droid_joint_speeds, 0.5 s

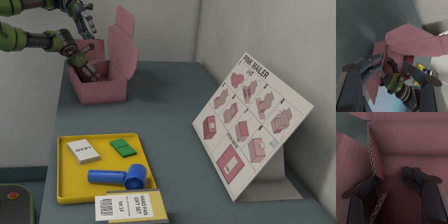R joints -38 5 73 39 -34 78, 517 118 25, 62 11 -77, 19 -98 1, 45, tips 0 -32 145, 12 30 147, -12 30 146. L joints 27 -3 98 83 -90 80, 516 214 184, 46 -54 -71, 16 -73 66, 44, tips 0 31 146, 12 -30 147, -12 -30 146. Torso joints 738. Base. Camera 294 -1364 584, 32 85 -43, 94 -32 9

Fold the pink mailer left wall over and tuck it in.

[0.22, 0.04, -0.02, 0.49, -0.31, -0.19, 1.00, 0.000, 0.054, -0.019, 0.000, -0.042, -0.014, 0.000, -0.051, -0.015, -0.32, -0.06, 0.18, -0.17, 0.22, 0.17, 0.64, 0.000, 0.000, 0.000, 0.000, 0.000, 0.000, 0.000, 0.000, 0.000, 0.000, 0.000, 0.000, 0.000]
